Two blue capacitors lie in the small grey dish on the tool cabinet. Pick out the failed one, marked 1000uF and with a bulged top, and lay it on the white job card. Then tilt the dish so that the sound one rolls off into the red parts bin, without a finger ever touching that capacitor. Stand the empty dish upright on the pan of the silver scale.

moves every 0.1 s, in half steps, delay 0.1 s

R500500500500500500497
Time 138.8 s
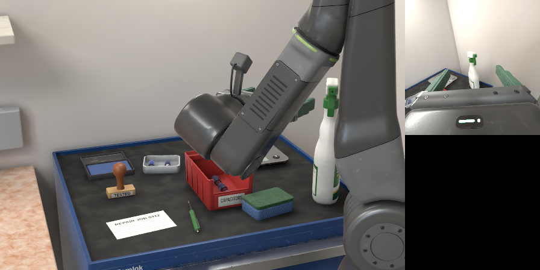C521 R536584520558507581581500442110e551505455

R496504506496498501500
R489510515488498503489
R478520537474494506500
R461534560461488511489
R449546578452482515500
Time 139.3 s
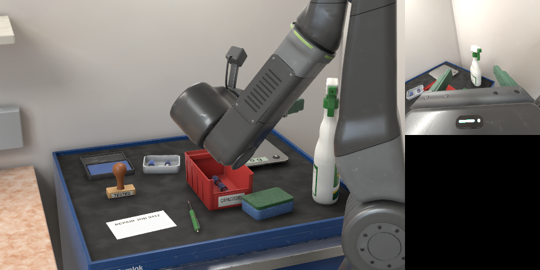C521 R533588526555521581583495445089e552505456

R441554590448476516489
R437556596450472515500
R435556597455472516489
R433556597462474517500
R433556597467474515490
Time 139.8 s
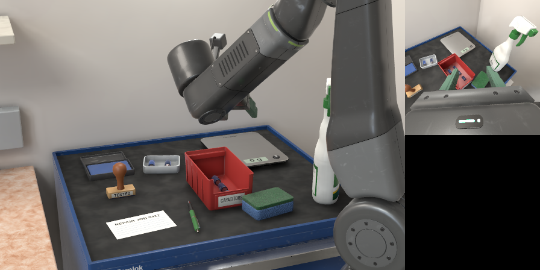C521 R516603551532562571594487469066e550506463

R436556598473476513500
R436556598479480513490
R435558597483484511500
R437558596488488509490
R438556593492490507500
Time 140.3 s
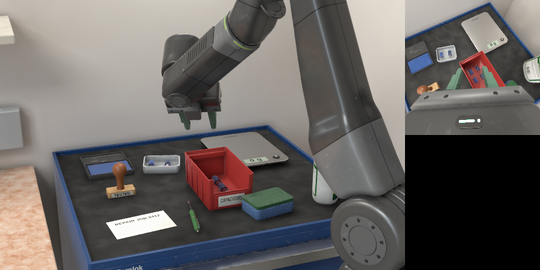C521 R500617576513579560599492488046e535514484

R441556590493492505492
R447558583493492505500
R454560574494492507497
R464558557496492506500
R479554538495492504500
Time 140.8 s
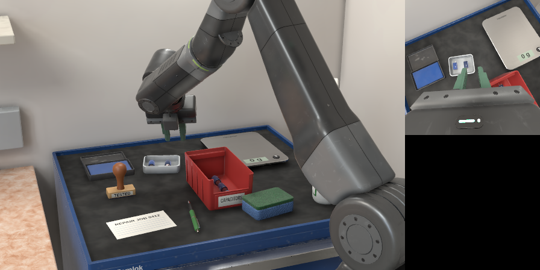C521 R483635602504584555600497497025e520530505

R491542521495494504500
R497526508497496503500
R499512503
hold
hold
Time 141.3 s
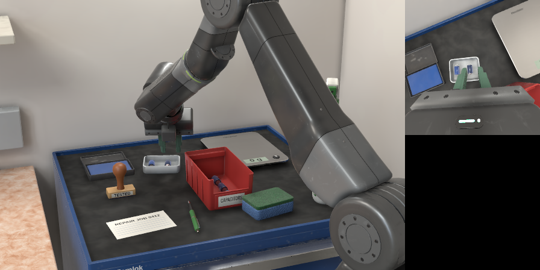C521 R481644607500585552600500501025e517538512

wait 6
R503498497
hold
hold
hold
R495506498500498500500
R490516497500496500500
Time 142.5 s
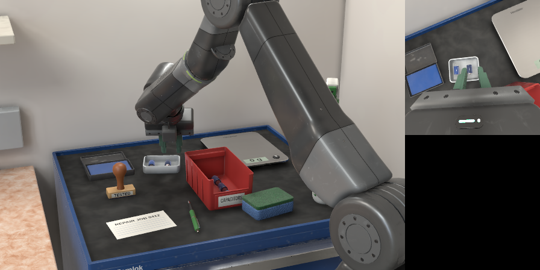C521 R481644607499585552600500501025e517538512

R490526502500496500500
R490530506
R493530509500498500500
R499526509
R501516508
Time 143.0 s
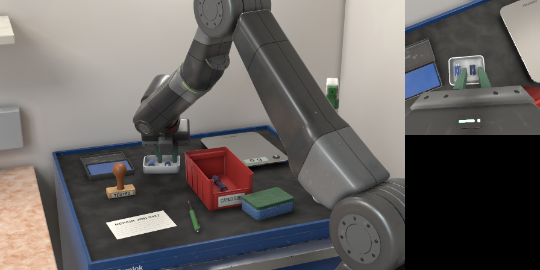C521 R479651608498586552600499504025e514542515

R501510504501500502485
R501504502
hold
R502500499
hold
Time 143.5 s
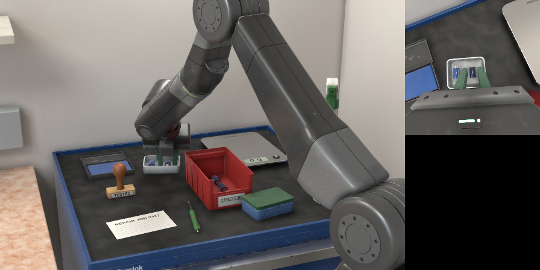C521 R479654610498585552600500504015e514545517

hold
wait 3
R501486497
R499468492
R495446472500498500500
R493438445497494499500
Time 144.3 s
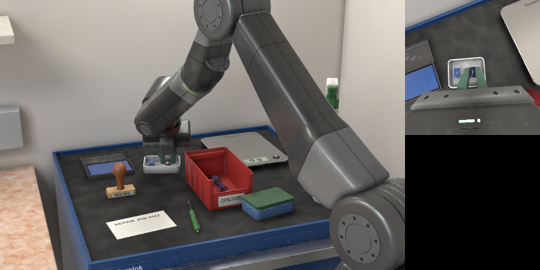C521 R479651609498585552600500504015e514543516

R488450415497492499500
R482468395497492499500
R482484384497490499500
R482494378496490500500
R481500376496490501500
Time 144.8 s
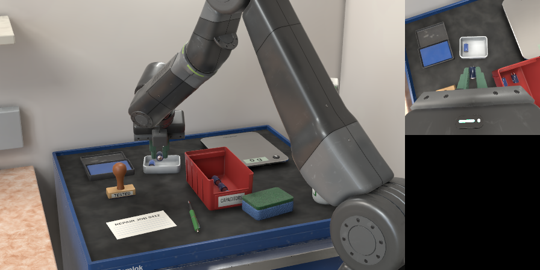C521 R475640589495586550599499510015e518529500

R482504378496490501500
R484510382497490499500
R484518388497492499500
R486534404496492501500
R489546423496494501500
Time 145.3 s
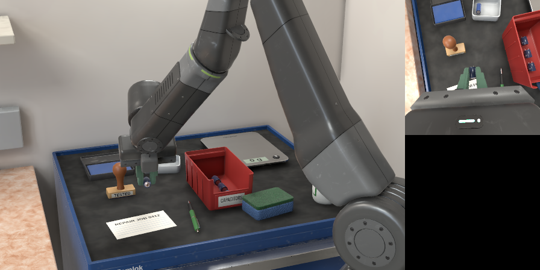C521 R470642553491587548598499520015e518521484

R494550453498496501500
R498546479
R502534493
R501520497
hold
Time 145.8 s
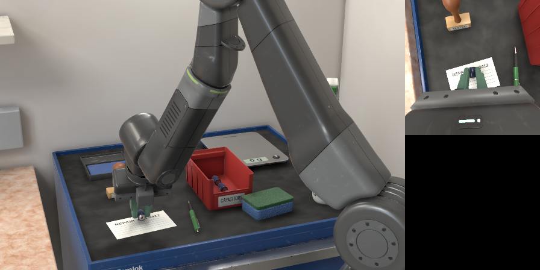C521 R468654541489588546597500524015e512525485

hold
R502500499
hold
R502500499500500500515
hold
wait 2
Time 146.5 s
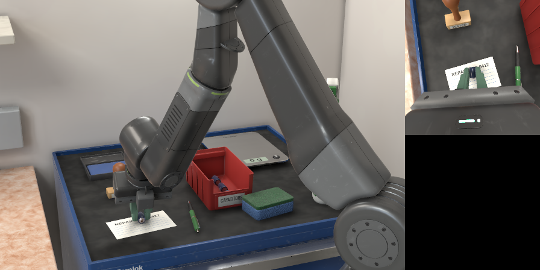C521 R468655541488588546597500524016e512525485

hold
hold
hold
R502486499
R503468501498502501504
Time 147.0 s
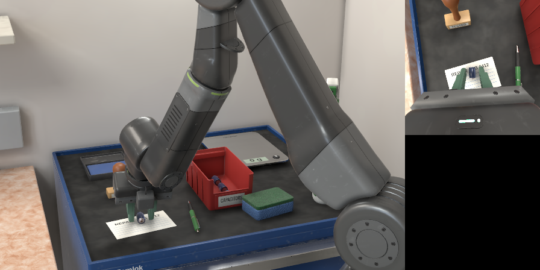C521 R468655541489588546597500524030e512526485

R502440506498506505500
R504422511495510509511
R511418532490522517500
R514426552483534528508
R519442570475544536500
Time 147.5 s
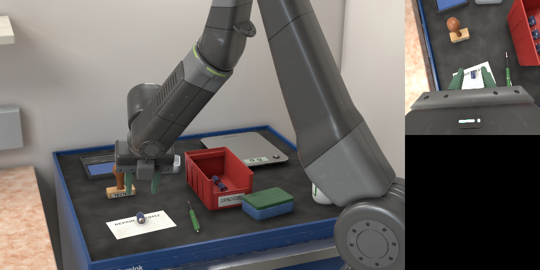C521 R469639545486589543599509514041e522518479

R521458580472552537508
R521472586467556537500
R522482588463556536509
R522488590462558534500
R522494590461558532507
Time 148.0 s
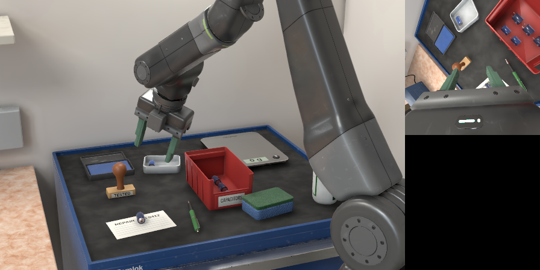C521 R474628568471592527584538461066e530518490

R522498588459556531500
R521502586457554528508
R518510585456554524500
R517518581455552522504
R513532572458546519500
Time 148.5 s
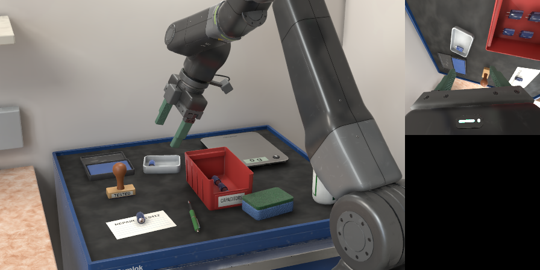C521 R480629593456589509538528412081e533529511

R509544561463538515500
R501550540474526510500
R497548520485516506500
R497534508493508503500
R499520503498504501500
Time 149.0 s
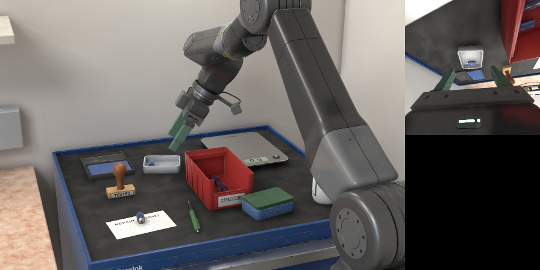C521 R481640608446584498505501400085e533545529

R500508500500502500500
R499502498
hold
R499498498
hold
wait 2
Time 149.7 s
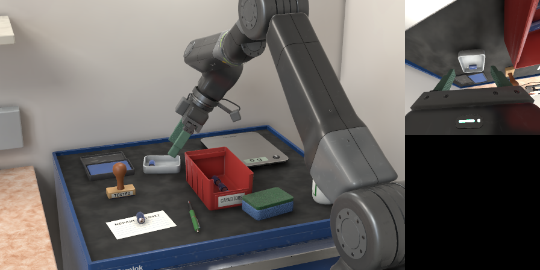C521 R481643609446584498504500400085e533547531

R497506497
R492516497
R486528497
R484536498
R486536497
R490530497
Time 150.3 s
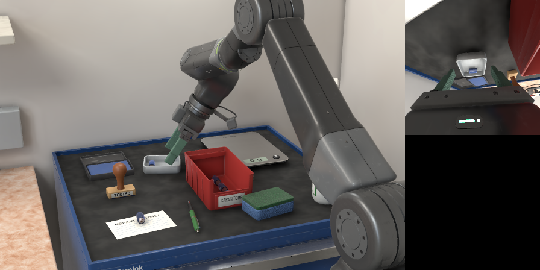C521 R479649609446584498504500400085e531550532

R495520498
R499512496500500500479
R499504498
R499502498
hold
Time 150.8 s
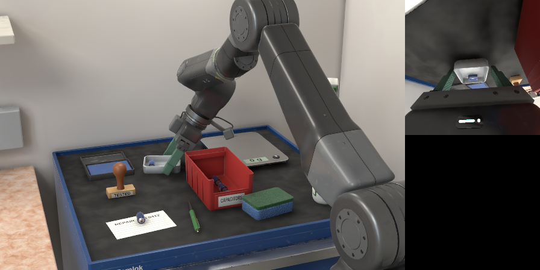C521 R477655608446584498504500400085e529553534

hold
hold
hold
R501484497
R501466497500498500500
R505438496501496497500
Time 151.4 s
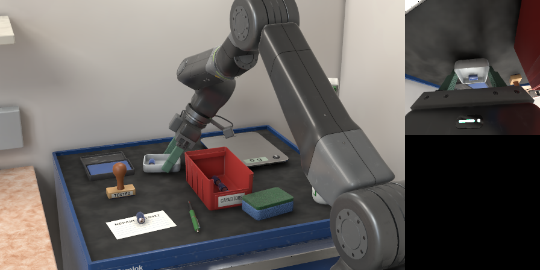C521 R477653608446584498504500400069e529552534

R513418490500494494500
R527412476501490487500
R543418466502486482500
R557434454503482475500
R569452445504478471500
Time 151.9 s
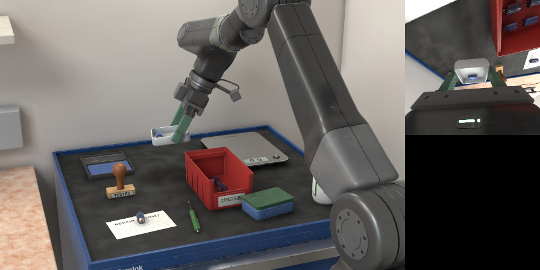C521 R485632603456590495513500401069e532541525

R575468438505476470500
R577480438507476469500
R576484436509476468500
R573486435511476468500
R569488436514476464500
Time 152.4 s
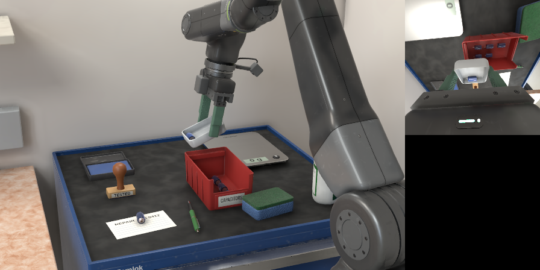C521 R503625588481598494533500405069e537526511

R562490439517476461500
R548494447520478458500
R533498457522482457500
R518502469521488462500
R507504480522492468500
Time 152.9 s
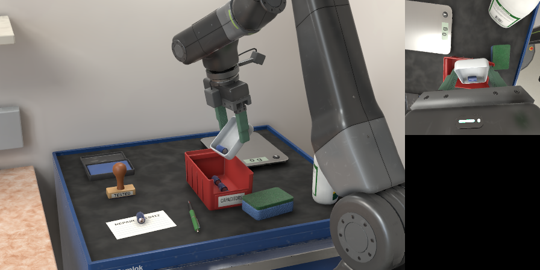C521 R519622573521597513552500415069e538517495

R501504487515494477500
R499502492508496486500
R500502496504498494500
hold
hold
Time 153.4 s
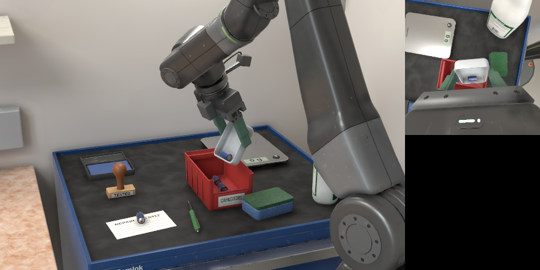C521 R519624571535591524556500417069e534517491

R499504496504500494500
R496510495509500486500
R490520491515500477500
R487526490521500470500
R487530490524500467500
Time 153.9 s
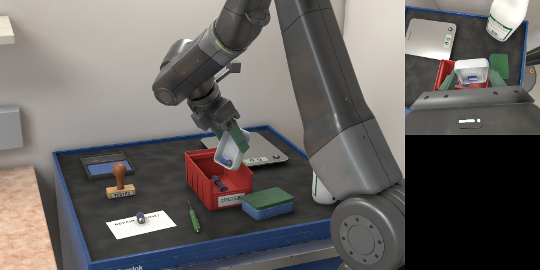C521 R517627570546583531556500417069e530519492

R487530490524500467500
R487528490520500469500
R487522490519500471500
R489512489518500474500
R490506491515500477500
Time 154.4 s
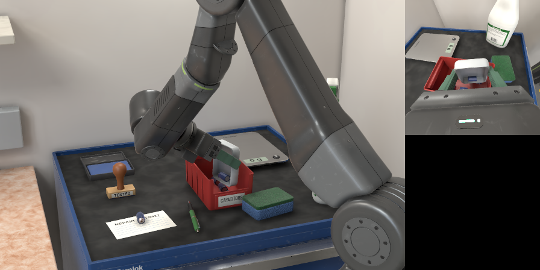C521 R514634567568558546556500417069e514529497

R493502492513500480500
R493500492513500480500
R493498492513502480500
R493498492512500482500
R495500493509500486500
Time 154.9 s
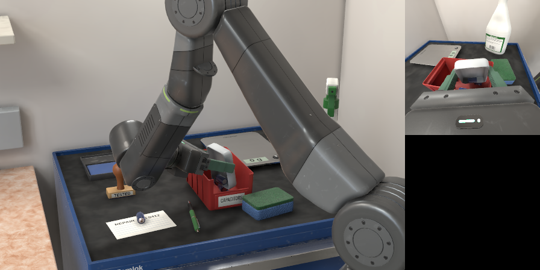C521 R511635566577538551555500417069e503538498

R498500494506500489500
hold
R501498497502500499500
hold
hold
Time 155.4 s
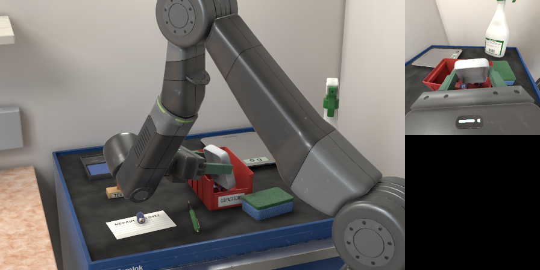C521 R510635565580529553556500417069e500542499

hold
hold
hold
hold
hold
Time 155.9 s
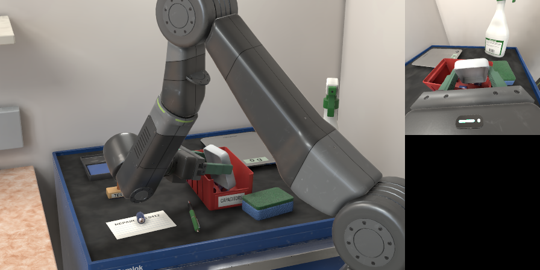C521 R510635565580529553556500417069e500542499

hold
hold
hold
R505486502496502506500
R509468505491502514500
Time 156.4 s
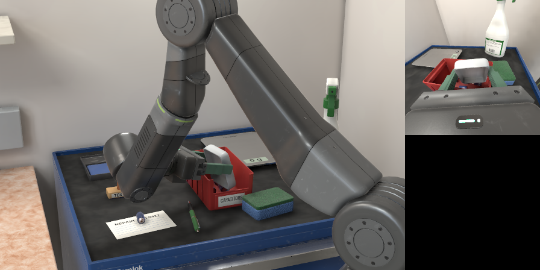C521 R510635565579530553555500417069e500542499

R514446509484506526500
R521430515480510536500
R526430528476516544500
R529442540477522546500
R529460553479530545500
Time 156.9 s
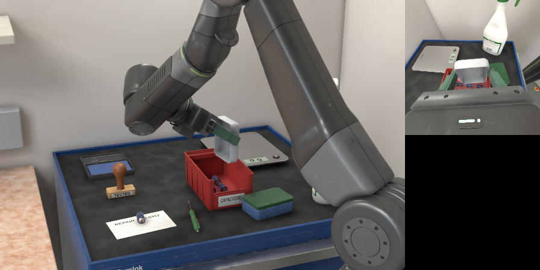C521 R515619570570562537546500411069e517526494

R530478561482536546500
R532496569488544546500
R530510572492548544500
R529520573495550543500
R525522570500550543500
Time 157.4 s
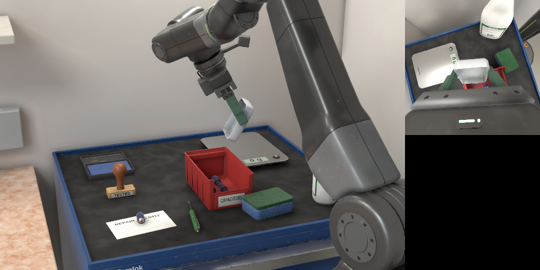C521 R523617589543590503508500400069e529527507

R522524567506552543500
R519524565510552541500
R515526565512550541500
R510528565516550541500
R504528565522552539500
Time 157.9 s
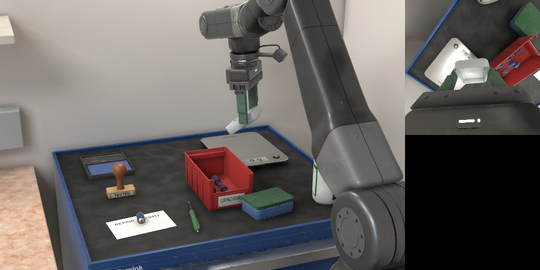C521 R528625609503600498459500409069e540534522

R501532564525552535500
R498540565530550531500
R493546563533550530500
R490558556534544527500
R490568545533538524500
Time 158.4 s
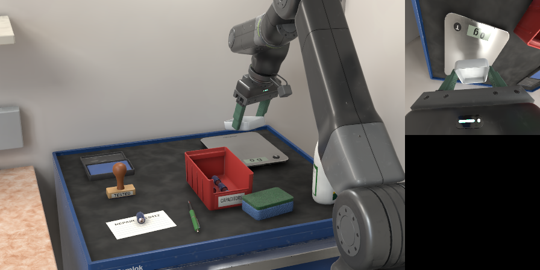C521 R528636627477593529421500439069e547537527

R491564527526526516500
R493552509516514509500
R495536498
R497520497
R497506497502500499500
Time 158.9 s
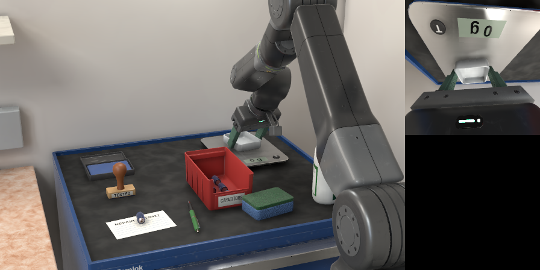C521 R527650633474584548411499454069e545542532

R499502496
hold
hold
R499498498
hold
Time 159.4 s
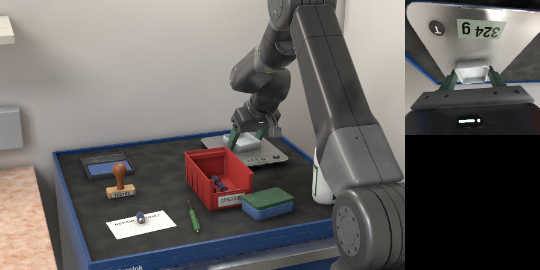C521 R527650633475584548411500454069e545542532

hold
hold
R499498498500500500515
hold
hold
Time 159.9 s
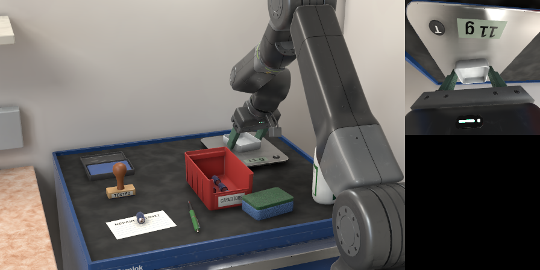C521 R527650633475584548411500454069e545543532

hold
hold
hold
R500494496500500500504
R501484491
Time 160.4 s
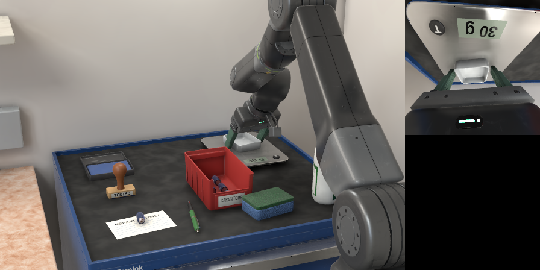C521 R527650633475584548411500454084e545543532

R503466486500500500509
R508442477
R512424470500500500507
R513416463
R514422460500500500504
